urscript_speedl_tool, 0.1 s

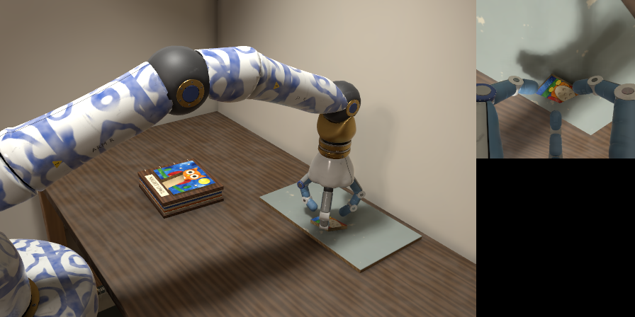R 187 566 828, 1 100 2, 69 1 -72, 52, tips 0 -34 135, 29 17 135, -29 17 135. Base. Camera 596, 1 46 89, 100 -1 0

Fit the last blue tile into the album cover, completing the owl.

speedl(in_tool([-0.001, 0.000, 0.044, 0.00, 0.00, 0.00]), a=5)
rq_move(169)
set_thumb([0.000, 0.010, -0.005])
set_index([-0.010, -0.006, -0.005])
set_middle([0.015, -0.011, -0.005])
set_base([0.000, 0.000, 0.00])
